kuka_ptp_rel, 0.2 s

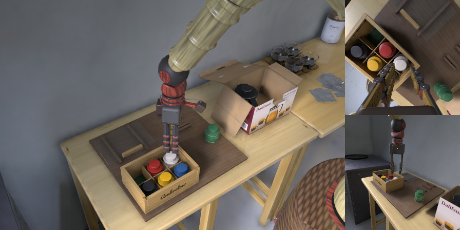R joints -2 20 37 92 0 31 -27, 574 24 885, 0 0 -100, 50 -87 0, 38. Torso joints 266. Camera 144 580 1640, 45 -58 -67, -78 -62 1

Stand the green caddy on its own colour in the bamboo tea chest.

PTP_REL {A1 4.46, A2 -1.21, A3 0.07, A4 1.10, A5 0.17, A6 0.10, A7 -13.52}
